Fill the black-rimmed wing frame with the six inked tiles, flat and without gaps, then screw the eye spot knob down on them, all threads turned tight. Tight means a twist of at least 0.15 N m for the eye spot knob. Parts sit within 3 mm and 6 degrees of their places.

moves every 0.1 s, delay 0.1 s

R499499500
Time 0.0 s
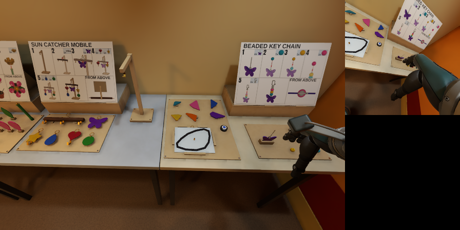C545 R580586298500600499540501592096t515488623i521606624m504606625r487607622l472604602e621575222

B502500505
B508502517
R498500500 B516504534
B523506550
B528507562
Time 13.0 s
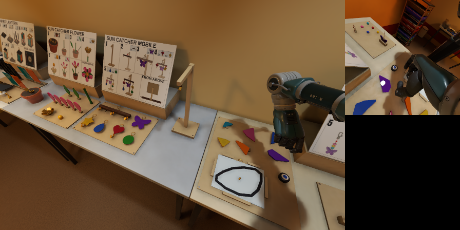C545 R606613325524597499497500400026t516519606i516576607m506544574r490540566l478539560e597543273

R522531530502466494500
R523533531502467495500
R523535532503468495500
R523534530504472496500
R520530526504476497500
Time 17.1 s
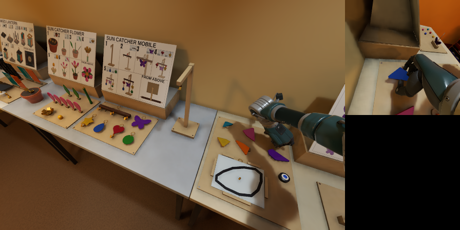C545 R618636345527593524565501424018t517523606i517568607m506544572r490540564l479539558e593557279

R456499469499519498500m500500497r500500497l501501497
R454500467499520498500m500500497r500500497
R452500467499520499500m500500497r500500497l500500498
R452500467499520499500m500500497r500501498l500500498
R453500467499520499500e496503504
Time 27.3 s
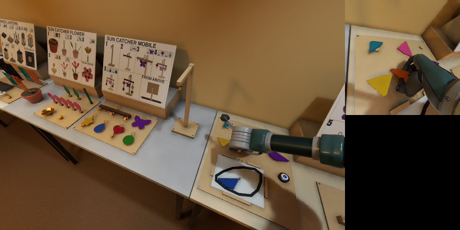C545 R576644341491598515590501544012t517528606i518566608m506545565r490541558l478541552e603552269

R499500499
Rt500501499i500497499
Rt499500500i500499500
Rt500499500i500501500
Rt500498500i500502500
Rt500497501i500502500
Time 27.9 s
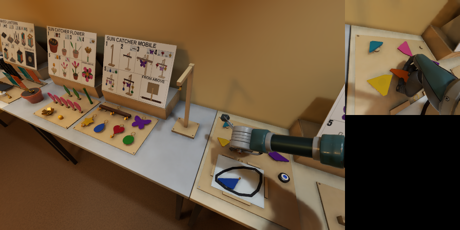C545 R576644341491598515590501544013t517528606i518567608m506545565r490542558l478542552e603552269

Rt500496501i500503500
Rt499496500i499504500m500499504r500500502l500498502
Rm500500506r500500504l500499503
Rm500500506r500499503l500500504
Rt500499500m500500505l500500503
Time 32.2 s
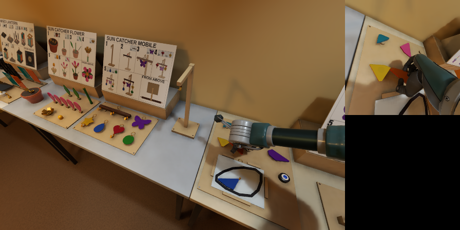C545 R573637334500600497575502566013t517527607i518566608m506543568r490540560l479540554e602545269

R471496454495450498500m500501498e526502462
R470500455495450497500m500501498e525510462
R473503459496455497500r499501499l500501499e522516465
R479504468497465497500e515515474
R485504478498476498500r499501499e511511481
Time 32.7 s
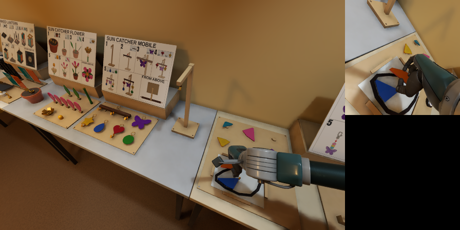C545 R559636312511599492501508600013t517527607i518566608m506544565r490541558l478541552e614547251

R491502487499486499500i500496498r500501499e506507488
Rt500501499i500497499m500500501r500501500l501500501e503505493
R498500498m500500502r500500501l501499502
Rr500500502
Rm500500502
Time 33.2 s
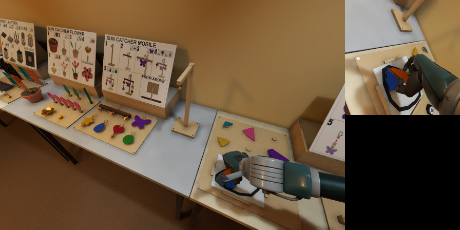C545 R556636307513599493484509598013t518527607i517566608m506544566r490542559l479541553e617551246

R499500500500500500500
hold
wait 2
R504500502499498504500
R509500504499497507500
R508503503499498506500
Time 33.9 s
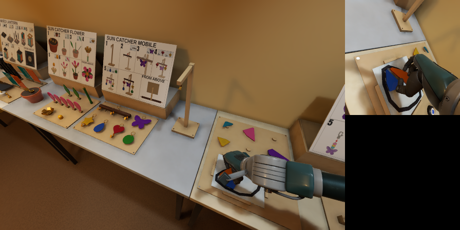C545 R557637308510599492482509598013t518527607i517566608m506544568r490542560l479540554e618550245

R502507501
R499510500
R498509500
R499507499
R499505499501500500500
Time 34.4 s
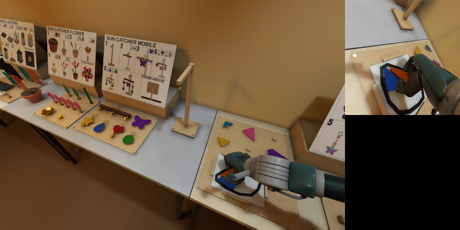C545 R558641308506599492480509598013t518527607i517566608m506544568r490542560l479540554e619552242

R497502499e502509496
R495501498e501511498
R494501498
R494501498t499502499i501496499
R493501499
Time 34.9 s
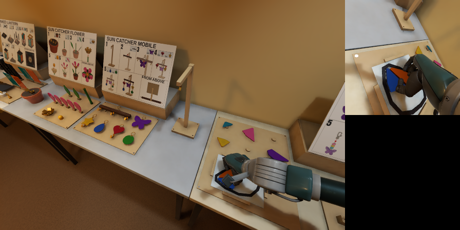C545 R557642308506600493480508598014t518526607i517566608m506544568r490542560l479540554e619556242

R494501498t499503498i501496498m500500499
R495501498i501495498m500500498r500500499l500500499
Rr500500498
Rm500500498r500501498l500501498
hold
Rt500502499i500496499
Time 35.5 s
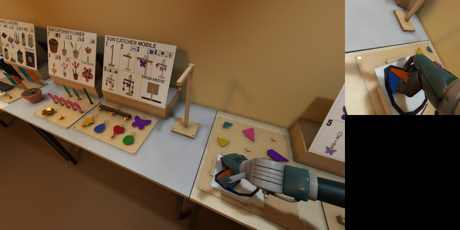C545 R555642308506600493480508598013t517526607i518566607m506544565r490542558l478541553e619557243

Rt500501500i500499500r500499500l500499501
Rt500499500i500501500m500500501r500499501
R499501499t500498500i500502500
Rt500497500i500503500
Rt500497500
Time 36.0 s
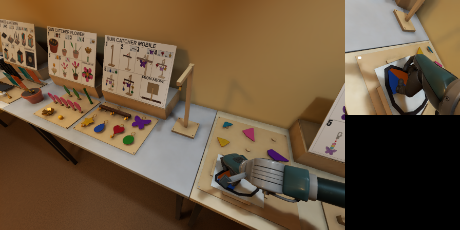C545 R555642308506600493480508598015t517525607i518566607m506544566r490541559l478540553e619557243

Rt499495500i499507501m500500501r500500501l500500501
Rt498490502i498514502m500499505r500500503l501499503
Rt498492501i497516502m500500506r500500504l501499504
Rt499495501i497515502m500500506l501499504
Ri499503500r500500502l500500503
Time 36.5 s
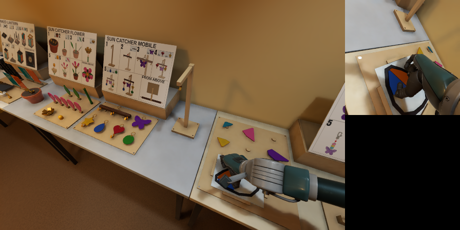C545 R555642308506600493480508598032t515516608i515581609m506544571r490541562l479539557e619557243

Rt499498500i500498500m500500502r500500502l500500502
Rt500498500i501495500r500500502
Rm500500501
R499500499t501499501i500498500r500499501
R499497499r500499501
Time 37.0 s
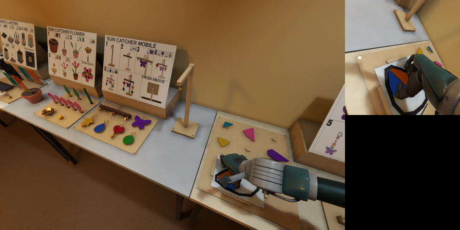C545 R555642308506600492480509598032t515514608i516579609m506544574r490541565l479539559e619557243

R499493501t501499501
R500488508500503500500t501500500
R501486517501507500500
R503490530502513501500
R505496541502518502500
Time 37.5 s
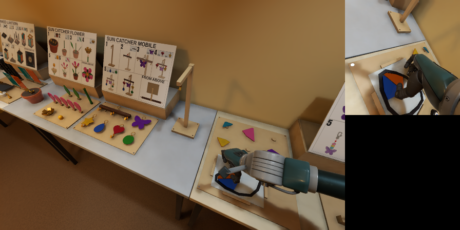C545 R556638313505600493487508599032t516514608i516579609m506544574r490540566l479539559e618555245

R506500549503522502500
R506502551504523502500
R505504547504521501500
R505504540503518500500e482508527
R503502529502513500500e486504520
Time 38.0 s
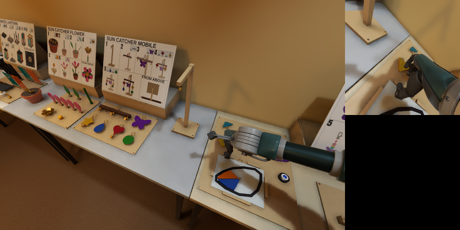C545 R559639338500600497525503597032t516514608i516579609m506544574r490540566l479539559e610559259

R502501518502509500500e491504512
R501500508e496504505
R499500502e499501501
Re500500500
hold
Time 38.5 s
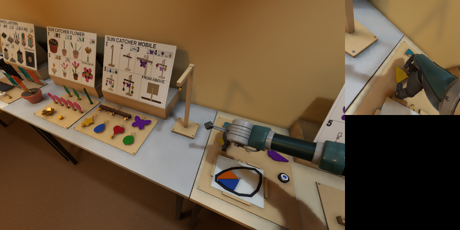C545 R561640345499600498535502594032t516514608i516579609m506544574r490540566l479539559e606561265

hold
hold
hold
R500501500501501500500
R500503500
R500504499
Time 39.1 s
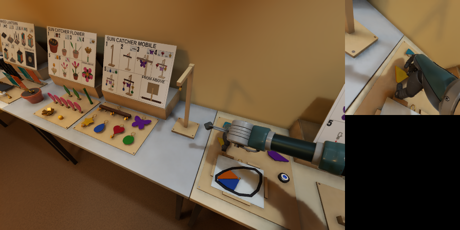C545 R561640345499600499536501593032t516514608i516579609m506544574r490540566l479539559e606561265

R499505499500500499500
R499505499
R498505500
R499504500
hold
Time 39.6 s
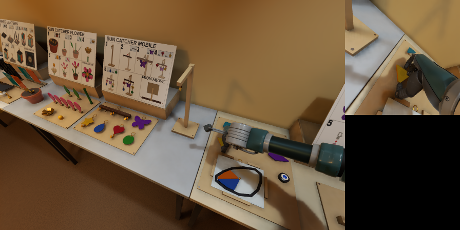C545 R561643345500600499536501593032t516514608i516579609m506544574r490540566l479539559e606563265

R499501499
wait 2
R499499500
Rt500503498i500497499
Rt500505498i501495499
hold
